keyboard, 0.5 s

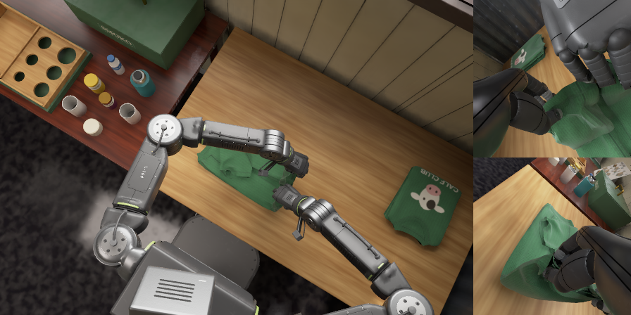R 146 1112 61, 2 100 -2, -78 3 63, 0, tips 13 38 101, 14 51 105, 3 49 105, -11 44 103, -23 45 92. L 190 1111 155, 2 100 -1, -92 3 39, 0, tips 15 -39 101, 19 -52 106, 2 -48 105, -11 -42 102, -23 -44 91. Base. Camera 1248, 0 98 18, 100 0 0

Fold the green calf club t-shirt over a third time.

R> a40 r21 w25 k1 l2 L> a40 r21 w25 k1 l2
